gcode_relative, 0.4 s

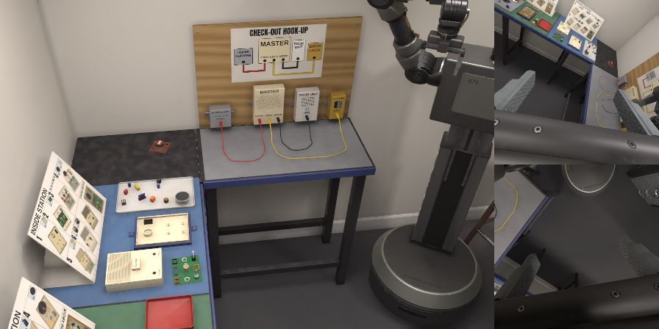R 254 -189 558, 0 0 -100, 0 100 0, 110. L 408 14 648, 44 -78 -44, -75 -59 29, 110. Base. Camera 1939 -112 1382, -70 -34 -63, -44 90 0

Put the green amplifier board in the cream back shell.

T1 G91 G1 X-1.0 Y-0.8 Z-0.1
T2 G91 G1 X-0.1 Y-0.5 Z-0.1
M100 (base) 2.8 0.1 1.2
